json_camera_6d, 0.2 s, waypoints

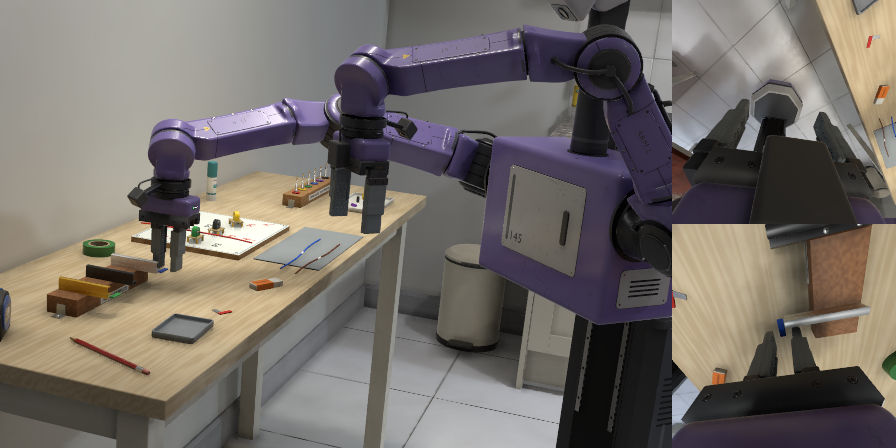R -298 68 1727, -8 97 24, -95 -15 29, 24. L 28 -11 1466, -8 97 24, -45 -25 86, 94. Camera 1353, 8 -97 -24
{"right": {"position": [-0.298, 0.068, 1.727], "rotation": [-0.314, 0.201, -0.928, -0.946, -0.153, 0.287], "gripper": 0.024}, "left": {"position": [0.028, -0.011, 1.466], "rotation": [-0.891, 0.038, -0.452, -0.446, -0.253, 0.858], "gripper": 0.094}}

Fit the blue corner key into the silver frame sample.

{"right": {"position": [-0.296, 0.056, 1.726], "rotation": [-0.315, 0.201, -0.928, -0.945, -0.154, 0.287], "gripper": 0.024}, "left": {"position": [0.028, -0.011, 1.466], "rotation": [-0.891, 0.038, -0.451, -0.446, -0.254, 0.859], "gripper": 0.094}}
